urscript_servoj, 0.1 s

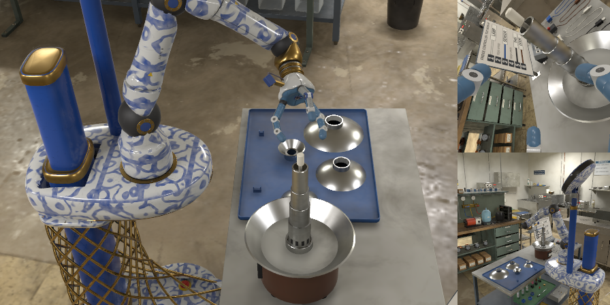R joints -29 16 -12 114 -67 76 -62, 492 -100 1158, 22 -89 -39, -24 34 -91, 100, tips 0 -59 147, 50 29 147, -50 29 147. Torso joints 559. Base. Camera 480 -1330 2123, -11 76 -64, 99 9 -6
servoj([-0.5045, 0.2706, -0.2149, 1.9937, -1.1717, 1.3277, -1.0782])
rq_move(76)
set_thumb([0.000, -0.059, 0.147])
set_index([0.050, 0.029, 0.147])
set_middle([-0.050, 0.029, 0.147])
set_torso([0.559])
set_base([0.000, 0.000, 0.0000])

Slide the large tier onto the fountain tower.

servoj([-0.5224, 0.2823, -0.1512, 1.9707, -1.0724, 1.2631, -1.1685])
rq_move(42)
set_thumb([0.000, -0.067, 0.147])
set_index([0.059, 0.034, 0.147])
set_middle([-0.058, 0.034, 0.147])
set_base([0.000, 0.000, -0.0001])
